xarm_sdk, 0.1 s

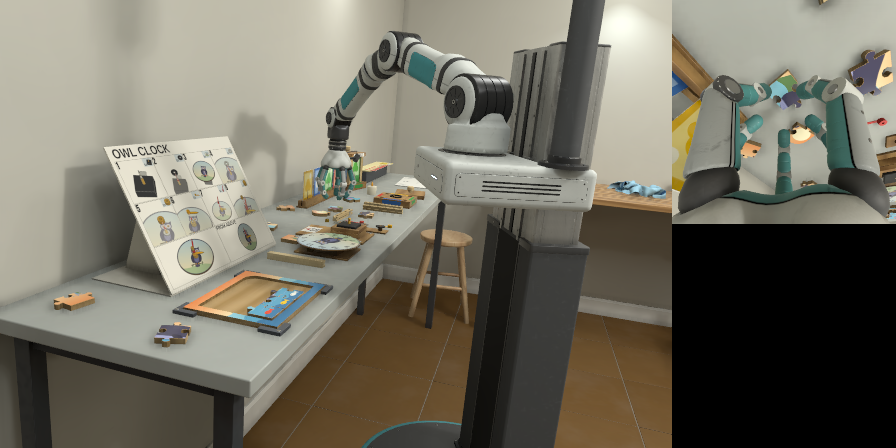R 328 -642 58, 0 0 -100, 20 98 0, 58, tips 0 -37 147, 35 -12 147, 22 30 147, -22 30 147, -35 -11 147. Base. Camera 403 1184 388, -5 -97 -23, -100 3 6
arm.set_servo_cartesian([328.5, -642.3, 58.3, -179.8, 0.2, 168.3])
arm.set_gripper_position(312)
arm.move_thumb(0.0, -37.0, 146.6)
arm.move_index(35.4, -11.8, 147.0)
arm.move_middle(21.7, 29.7, 146.8)
arm.move_ring(-21.7, 30.1, 146.6)
arm.move_little(-35.3, -11.4, 146.7)
base.move(0.0, 0.0, 0.0)

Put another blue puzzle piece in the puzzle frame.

arm.set_servo_cartesian([328.8, -646.5, 40.0, -179.9, 0.1, 172.3])
arm.move_thumb(0.0, -36.9, 146.5)
arm.move_index(35.4, -11.9, 146.9)
arm.move_middle(21.8, 29.6, 146.7)
arm.move_ring(-21.4, 29.6, 146.5)
arm.move_little(-35.4, -11.3, 146.7)
base.move(-0.2, 0.1, 0.0)
